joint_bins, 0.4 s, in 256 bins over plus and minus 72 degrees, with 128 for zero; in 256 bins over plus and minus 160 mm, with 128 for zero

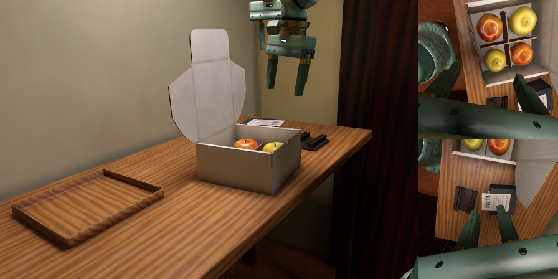R joints 105 23 -91 74 137 -115 -22, 550 -125 332, 1 2 -100, 93 37 1, 27. L joints 126 8 -130 104 126 -63 165, 441 50 237, 13 5 -99, 91 -40 10, 82. Torso joints 380. Base. Camera 174 809 352, 52 -80 -29, -85 -53 -6

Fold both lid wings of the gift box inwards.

118 127 138 98 131 138 117 97 123 143 135 127 124 119 84 89 128 128 128 128
